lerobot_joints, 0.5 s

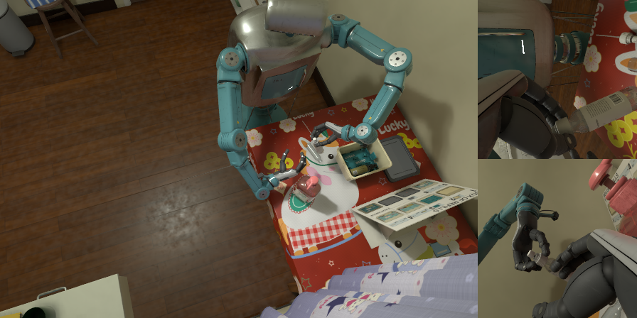R joints 77 22 -124 46 -146 -94 -52, 458 -78 842, -76 62 20, 65 73 22, 48, tips 15 15 125, 21 78 125, 4 79 126. L joints 119 19 -126 83 -16 70 9, 455 20 891, 2 -67 -74, 99 -10 11, 18, tips 15 -29 125, 20 -62 125, 5 -62 125. Torso joints 210. Base. Camera 834 -537 2061, -34 17 -93, 39 92 3
{"right_j1.pos": 76.7, "right_j2.pos": 21.7, "right_j3.pos": -123.6, "right_j4.pos": 45.6, "right_j5.pos": -146.2, "right_j6.pos": -93.9, "right_j7.pos": -51.7, "right_grip.pos": 50, "right_thumb_x.pos": 15.2, "right_thumb_y.pos": 15.0, "right_thumb_z.pos": 124.8, "right_index_x.pos": 20.8, "right_index_y.pos": 78.0, "right_index_z.pos": 125.5, "right_middle_x.pos": 4.0, "right_middle_y.pos": 78.6, "right_middle_z.pos": 125.6, "left_j1.pos": 119.4, "left_j2.pos": 18.8, "left_j3.pos": -126.5, "left_j4.pos": 83.3, "left_j5.pos": -15.6, "left_j6.pos": 70.3, "left_j7.pos": 9.1, "left_grip.pos": 19, "left_thumb_x.pos": 15.1, "left_thumb_y.pos": -28.7, "left_thumb_z.pos": 124.5, "left_index_x.pos": 20.3, "left_index_y.pos": -61.9, "left_index_z.pos": 125.3, "left_middle_x.pos": 4.6, "left_middle_y.pos": -61.6, "left_middle_z.pos": 124.6, "t1.pos": 209.6, "forward.pos": 0.0, "left.pos": 0.0, "turn_left.pos": 0.0}

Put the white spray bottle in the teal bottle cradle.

{"right_j1.pos": 76.7, "right_j2.pos": 21.7, "right_j3.pos": -123.6, "right_j4.pos": 45.7, "right_j5.pos": -146.2, "right_j6.pos": -93.8, "right_j7.pos": -51.8, "right_grip.pos": 50, "right_thumb_x.pos": 15.4, "right_thumb_y.pos": 15.1, "right_thumb_z.pos": 124.9, "right_index_x.pos": 21.3, "right_index_y.pos": 78.9, "right_index_z.pos": 125.5, "right_middle_x.pos": 4.0, "right_middle_y.pos": 78.7, "right_middle_z.pos": 125.5, "left_j1.pos": 118.4, "left_j2.pos": 19.1, "left_j3.pos": -125.7, "left_j4.pos": 75.5, "left_j5.pos": -32.1, "left_j6.pos": 79.9, "left_j7.pos": 24.7, "left_grip.pos": 3, "left_thumb_x.pos": 17.1, "left_thumb_y.pos": -47.2, "left_thumb_z.pos": 119.0, "left_index_x.pos": 20.3, "left_index_y.pos": -48.5, "left_index_z.pos": 120.5, "left_middle_x.pos": 5.0, "left_middle_y.pos": -56.9, "left_middle_z.pos": 122.9, "t1.pos": 209.6, "forward.pos": -0.1, "left.pos": -0.1, "turn_left.pos": 0.0}
